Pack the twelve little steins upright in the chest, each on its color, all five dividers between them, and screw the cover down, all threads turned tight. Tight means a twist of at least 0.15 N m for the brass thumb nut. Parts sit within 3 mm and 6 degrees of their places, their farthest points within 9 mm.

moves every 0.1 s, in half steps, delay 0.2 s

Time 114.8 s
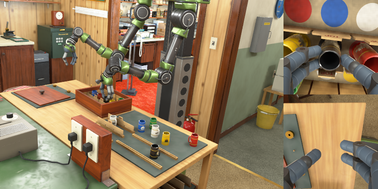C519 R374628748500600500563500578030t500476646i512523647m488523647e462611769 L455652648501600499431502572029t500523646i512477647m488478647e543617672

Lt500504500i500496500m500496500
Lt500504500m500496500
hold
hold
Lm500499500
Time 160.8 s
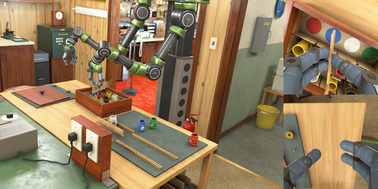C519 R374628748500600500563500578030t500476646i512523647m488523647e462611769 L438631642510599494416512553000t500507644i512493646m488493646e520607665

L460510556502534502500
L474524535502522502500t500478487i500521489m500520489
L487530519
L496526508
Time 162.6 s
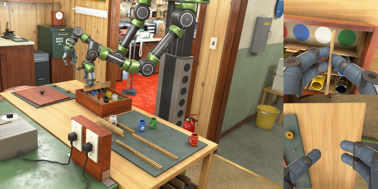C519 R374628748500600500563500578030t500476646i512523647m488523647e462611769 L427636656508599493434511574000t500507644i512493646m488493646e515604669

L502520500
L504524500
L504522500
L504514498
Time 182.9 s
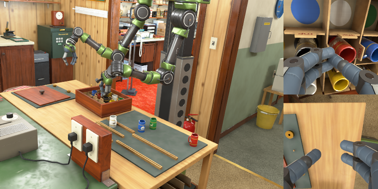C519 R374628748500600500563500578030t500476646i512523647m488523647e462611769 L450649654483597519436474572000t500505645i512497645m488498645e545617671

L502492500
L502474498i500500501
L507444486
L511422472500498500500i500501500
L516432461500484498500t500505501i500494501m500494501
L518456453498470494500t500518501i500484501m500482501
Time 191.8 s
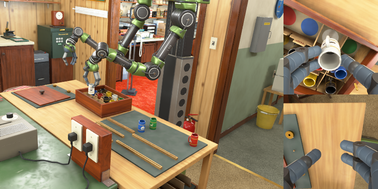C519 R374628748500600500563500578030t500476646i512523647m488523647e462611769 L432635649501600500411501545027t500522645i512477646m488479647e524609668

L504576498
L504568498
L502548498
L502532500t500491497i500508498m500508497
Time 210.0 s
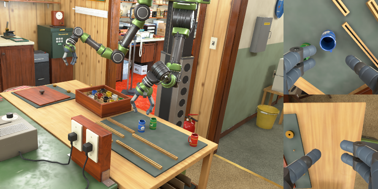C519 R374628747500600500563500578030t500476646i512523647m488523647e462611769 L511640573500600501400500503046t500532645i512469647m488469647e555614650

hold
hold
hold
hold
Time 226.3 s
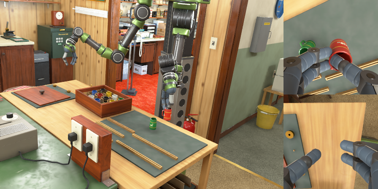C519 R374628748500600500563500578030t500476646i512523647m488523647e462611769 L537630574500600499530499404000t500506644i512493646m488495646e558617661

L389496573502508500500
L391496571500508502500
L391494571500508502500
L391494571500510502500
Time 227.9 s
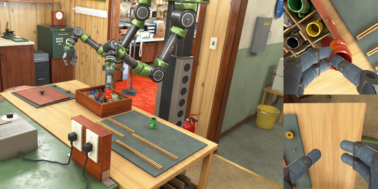C519 R374628748500600500563500578030t500476646i512523647m488523647e462611769 L458627625500600500508500400000t500506644i512493646m488495646e528611669

L490498508
hold
hold
L504498500
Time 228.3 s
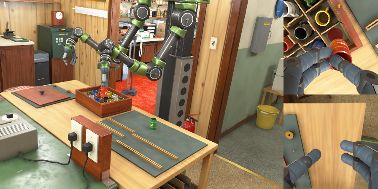C519 R374628748500600500563500578030t500476646i512523647m488523647e462611769 L454627628500600500507500400000t500506644i512493646m488495646e526610669

L504500500
L504512500502500500500
L504528498
L504548498504500500500
L504564498506502502500
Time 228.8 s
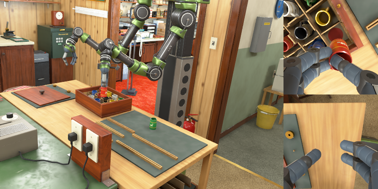C519 R374628748500600500563500578030t500476646i512523647m488523647e462611769 L454628628500600500507500400000t500506644i512493646m488495646e527611669

L504576500
L504580500
L504574500
L502562500
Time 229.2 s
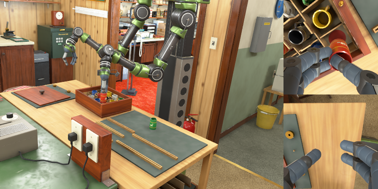C519 R374628748500600500563500578030t500476646i512523647m488523647e462611769 L454640627499600503506503400000t500506644i512493646m488495646e531613670

L502544500t500488494i500511495
L502528500
L502514500
hold
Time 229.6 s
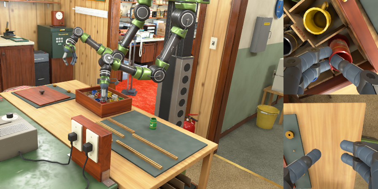C519 R374628748500600500563500578030t500476646i512523647m488523647e462611769 L454651628499600503506503400000t500506644i512493646m488495646e533614671

hold
Lt500491496i500508497m500508497
L504500500t500497499i500503499m500503499
Lt500501500i500499500m500499500
Lt500502500i500498500m500498500
Lt500503500i500497500m500497500
Lt500503500i500497500m500497500
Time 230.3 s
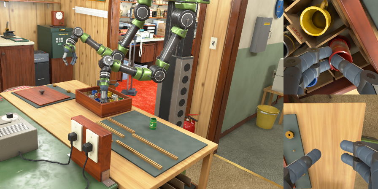C519 R374628748500600500563500578030t500476646i512523647m488523647e462611769 L454652628499600503506503400000t500507645i512492646m488494646e534614671

Lm500497500
Lt500502500i500499500m500497500
Lt500502500i500499500
Lt500502500
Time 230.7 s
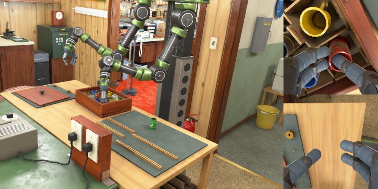C519 R374628748500600500563500578030t500476646i512523647m488523647e462611769 L454652628499600503506503400005t500511645i512489646m488489646e534614671

Lm500499500
hold
hold
Lt500501500
hold
L504498498
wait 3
L504484500
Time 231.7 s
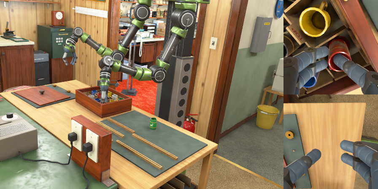C519 R374628748500600500563500578030t500476646i512523647m488523647e462611769 L454652627499600503506503400007t500513645i512489646m488488646e534614671

L504462498
L512430493
L529412485500498500500t500502500i500497500m500498500
L557424468500490500500
L586452454500484498500
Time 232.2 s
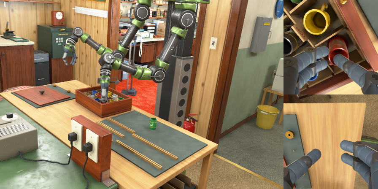C519 R374628748500600500563500578030t500476646i512523647m488523647e462611769 L455644627499600503506503400008t500513645i512489646m488488646e533613670

L607480443500480498500
L615492439498480498500
L617498437498480498500
L617500435498480498500
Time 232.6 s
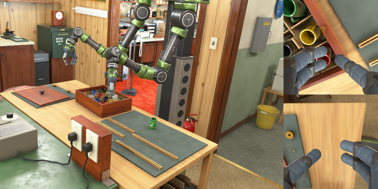C519 R374628748500600500563500578030t500476646i512523647m488523647e462611769 L470636618499600503515503401012t500515645i512486646m488487646e540616669

L617500435498480500500
L617500437498480500500
L617500437498480498500
L617500437498480498500
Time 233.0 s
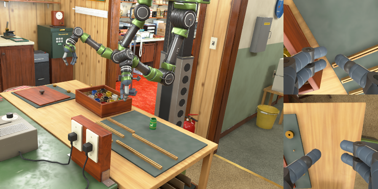C519 R374628748500600500563500578030t500476646i512523647m488523647e462611769 L491636606499600502528502404012t500515645i512486646m488487646e549618669

L617498437498480498500
L615500437498480498500
L605510443496480498500
L588522454498484498500
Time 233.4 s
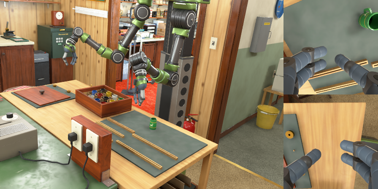C519 R374628748500600500563500578030t500476646i512523647m488523647e462611769 L511636595499600501539502408012t500515645i512486646m488486646e555619669

L559532471498490498500
L533536485
L512528495
hold
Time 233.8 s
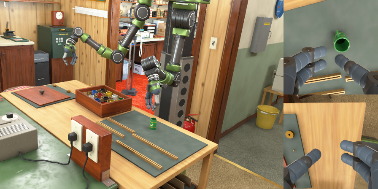C519 R374628748500600500563500578030t500476646i512523647m488523647e462611769 L525640586500600501547501412012t500515645i512486646m488486646e558619670

hold
hold
L502508500
L502520500
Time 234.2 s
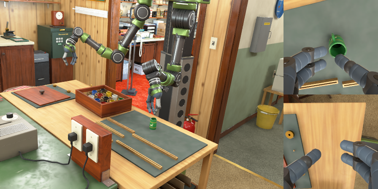C519 R374628748500600500563500578030t500476646i512523647m488523647e462611769 L526643586500600500548500412012t500515645i512486646m488486646e559619671

L502534502
L502542502
L502540502
L502532500t500497500i500503500m500504500
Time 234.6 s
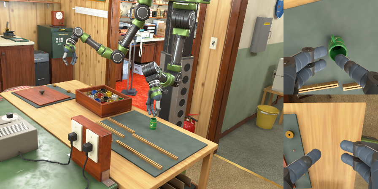C519 R374628748500600500563500578030t500476646i512523647m488523647e462611769 L526648586500600500548500412012t500515645i512486646m488486646e559619672

L500520500t500496500i500504500
Lm500505500
Lt500496500i500504500m500505500
Lt500496500i500504500m500505500
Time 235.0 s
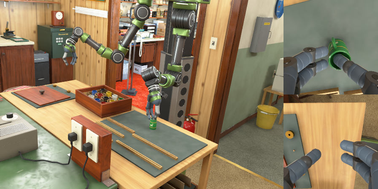C519 R374628748500600500563500578030t500476646i512523647m488523647e462611769 L526653586500600500548500412005t500512645i512489646m488490646e560620673

Lt500496500i500504500m500505500
Lt500496500i500504500
Lt500499500i500499500m500501500
L502498500t500495497i500503498m500504497
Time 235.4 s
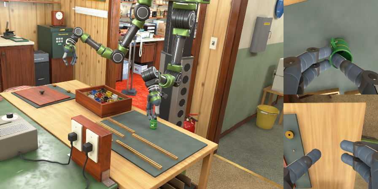C519 R374628748500600500563500578030t500476646i512523647m488523647e462611769 L526653586500600500548500412000t500508645i512493647m488494647e560620673

L502484500t500490494i500508496m500509495
L502464500t500487493i500511495m500511495
L502430502
L502402502
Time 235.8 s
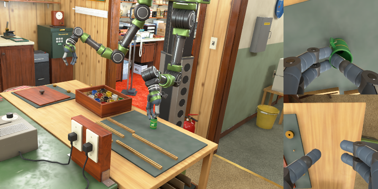C519 R374628748500600500563500578030t500476646i512523647m488523647e462611769 L526650586500600500548500412000t500506644i512494646m488495646e560619673

L498386506i500509496m500510495
L489390512
L471420525500510500500
L450454538500520500500
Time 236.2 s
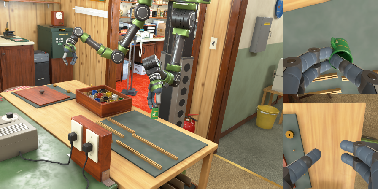C519 R374628748500600500563500578030t500476646i512523647m488523647e462611769 L525632587500600500548500412000t500506644i512494645m488495646e556618667

L430480555500530500500
L413492568502534500500
L403498576502536500500
L399500578502538502500
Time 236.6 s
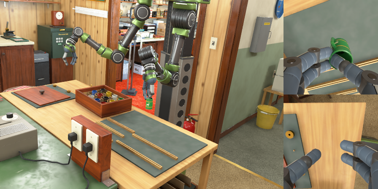C519 R374628748500600500563500578030t500476646i512523647m488523647e462611769 L514626595500600500533499406000t500506644i512494645m488495646e554618668

L399500578500538502500
L399500578500538502500
L398500580500538500500
L398498580502538500500
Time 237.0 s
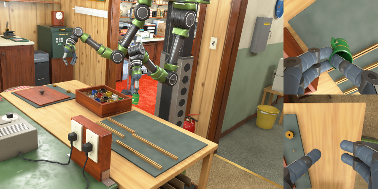C519 R374628748500600500563500578030t500476646i512523647m488523647e462611769 L495626610500600499510499401000t500506644i512494645m488495646e551618671

L399498578502538502500
L399498578502538502500
L401500578502538502500
L401498578500536502500
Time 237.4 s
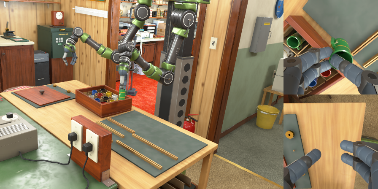C519 R374628748500600500563500578030t500476646i512523647m488523647e462611769 L477626624501600500487500401000t500506644i512494645m488495646e544617672

L401498578500536502500
L399498578500538502500
L399498578502538502500
L401498578502538502500
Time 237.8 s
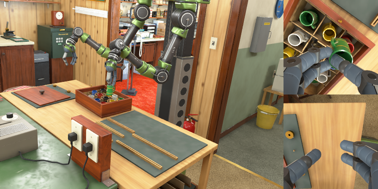C519 R374628748500600500563500578030t500476646i512523647m488523647e462611769 L458626638500600499464499407000t500506644i512494645m488495646e536615674

L401498576502538502500
L401498576500538502500
L403498574500536502500
L409500570500534502500
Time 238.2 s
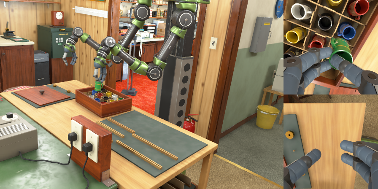C519 R374628748500600500563500578030t500476646i512523647m488523647e462611769 L439626652501600500443500418000t500506644i512494645m488495646e525611677

L427508557502528502500
L448518542502520502500
L473530523502512502500
L490536508
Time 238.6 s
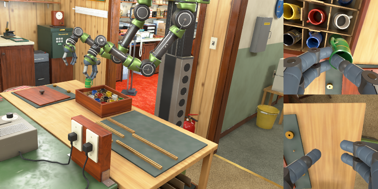C519 R374628748500600500563500578030t500476646i512523647m488523647e462611769 L425628664500600500429500430000t500506644i512494645m488495646e517607680

L500526500
hold
L504502500
hold
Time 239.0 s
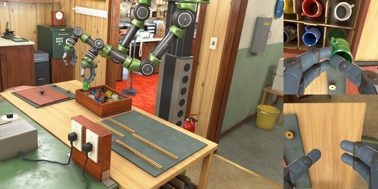C519 R374628748500600500563500578030t500476646i512523647m488523647e462611769 L423633665500600500427500431000t500506644i512494645m488495646e517607680

hold
L502512496504500496500
L502530494508500492500
L502554494
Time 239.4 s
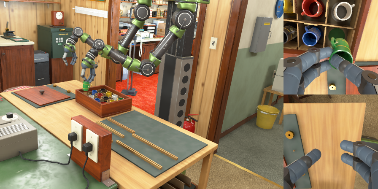C519 R374628748500600500563500578030t500476646i512523647m488523647e462611769 L423634665500600501427501431000t500506644i512494645m488495646e518607680

L502570496504500496500
L504574498
L504566500
L504548500
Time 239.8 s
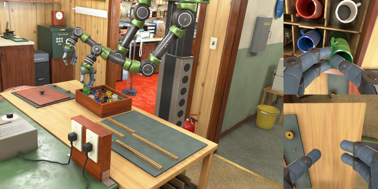C519 R374628748500600500563500578030t500476646i512523647m488523647e462611769 L423645664504600504427506431000t500506644i512494645m488495646e518607679

L504532500
hold
hold
hold
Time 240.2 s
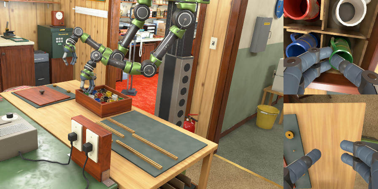C519 R374628748500600500563500578030t500476646i512523647m488523647e462611769 L423652664504600504427506431000t500506644i512494645m488496646e520608679

Lt500492496i500507497m500508496
L502500498t500497499i500502499m500503499
Lt500501500i500499500m500499500
Lt500502500i500498500m500498500
Lt500503500i500497500m500497500
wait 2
Lt500501500m500497500
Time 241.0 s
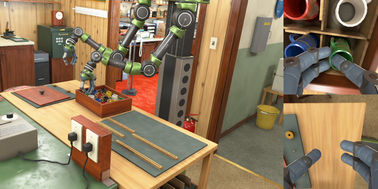C519 R374628748500600500563500578030t500476646i512523647m488523647e462611769 L423652664504600504427506431000t500509644i512491646m488493646e520608679

Lt500502501i500498501m500497500
Lt500502501m500497500
Lt500502501
hold
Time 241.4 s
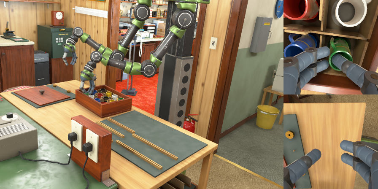C519 R374628748500600500563500578030t500476646i512523647m488523647e462611769 L423652664504600504427506431006t500512645i512489646m488489646e520608679

Li500499500
Lt500501500
hold
L504488500
L504476500
L502458500
L502446500
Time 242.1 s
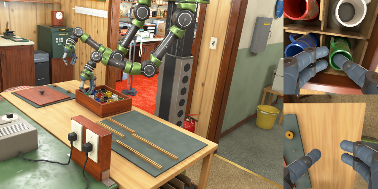C519 R374628748500600500563500578030t500476646i512523647m488523647e462611769 L423651664504600504427506431008t500513645i512488647m488488646e520608679

L502448500
L502460500500498500500t500501500i500499500m500499500
L500476506506494502500
L495488514512486507500
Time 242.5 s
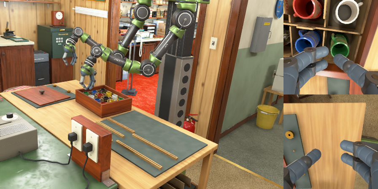C519 R374628748500600500563500578030t500476646i512523647m488523647e462611769 L423642664504600504428506431008t500513645i512488647m488488646e518607679

L489494528523472515500
L480494541533458521500
L472488551545442528500
L464482554553432530500
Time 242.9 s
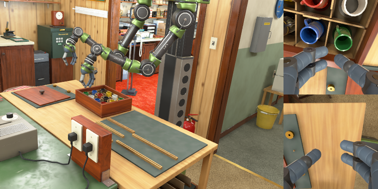C519 R374628748500600500563500578030t500476646i512523647m488523647e462611769 L421641669495598517438510422010t500514645i512487647m488488646e518607679

L460474550559426531500
L458468544561426531500
L459464532561424527500
L461460522561422525500
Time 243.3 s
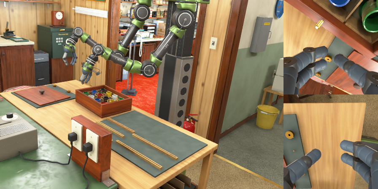C519 R374628748500600500563500578030t500476646i512523647m488523647e462611769 L413637679465585540472531409010t500514645i512487647m488488646e520609679

L464456510561422523500
L468458503561422521500
L472458493561422517500
L479460483561420515500
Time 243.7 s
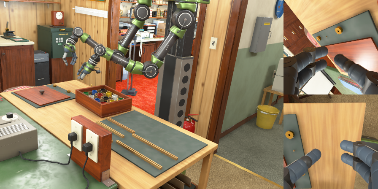C519 R374628748500600500563500578030t500476646i512523647m488523647e462611769 L405629682433561543508563422010t500514645i512487647m488488646e523610679

L485464475562420513500
L491470470562420509500
L500478464564422507500
L506482460564422505500
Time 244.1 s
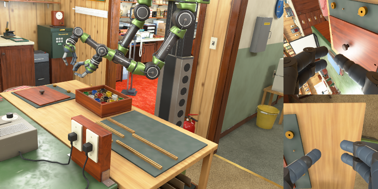C519 R374628748500600500563500578030t500476646i512523647m488523647e462611769 L401622678412542523532587462010t500514645i512487647m488488646e526611679

L516492459564420501500
L524498457562420499500
L534508459562420495500
L540514464562422493500
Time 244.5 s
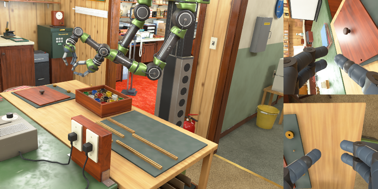C519 R374628748500600500563500578030t500476646i512523647m488523647e462611769 L402620670408538494537592516010t500514645i512487647m488488646e528612679

L547520470564422491500
L555526476565422487500
L563530485563422485500
L566532495563424481500
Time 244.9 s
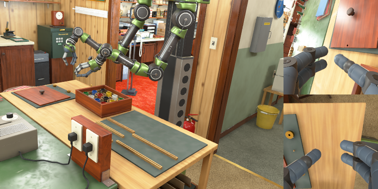C519 R374628748500600500563500578030t500476646i512523647m488523647e462611769 L410624664420551468521573564010t500514645i512487647m488488646e531614679

L572534505563424479500
L575534515563424475500
L581532528563426473500
L583528536563426471500
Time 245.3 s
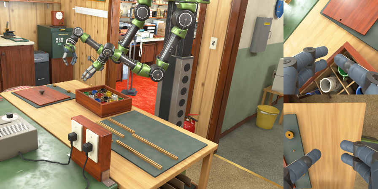C519 R374628748500600500563500578030t500476646i512523647m488523647e462611769 L423631664446575461491541591010t500514645i512487647m488488646e534615679

L582522548562428467500
L582518556562430465500
L576510557556436466500
L566504555549444468500
